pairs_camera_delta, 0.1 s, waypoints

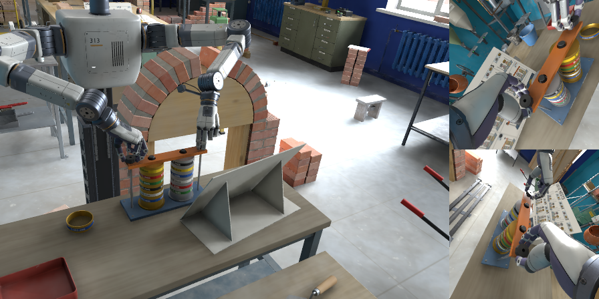R -304 26 1209, -10 87 49, 94 -8 32, 26, tips 15 26 124, 23 66 125, 6 67 125, -10 42 56, -22 41 51. L -83 -21 1337, -10 87 49, -1 -49 87, 26, tips 14 -25 124, 24 -66 125, 6 -67 125, -10 -43 56, -22 -42 51. Base. Camera 856, 10 -87 -49

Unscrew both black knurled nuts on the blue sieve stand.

R: position x=+1 y=+1 z=-1 rotation rx=+2.5 ry=-26.3 rz=-14.9 grip=-15 thumb thumb_x=+1 thumb_y=+23 thumb_z=-7 index index_x=-1 index_y=-11 index_z=-3 middle middle_x=-1 middle_y=-10 middle_z=-4 ring ring_x=+0 ring_y=+0 ring_z=+0 little little_x=+1 little_y=-1 little_z=+1 | L: position x=-1 y=+1 z=+0 rotation rx=+2.9 ry=-26.8 rz=-15.0 grip=-15 thumb thumb_x=+4 thumb_y=-23 thumb_z=-7 index index_x=-2 index_y=+11 index_z=-3 middle middle_x=+0 middle_y=+9 middle_z=-3 ring ring_x=+0 ring_y=+0 ring_z=+0 little little_x=+1 little_y=+2 little_z=+2 | base forward=+0 left=+0 turn_left=+0.0
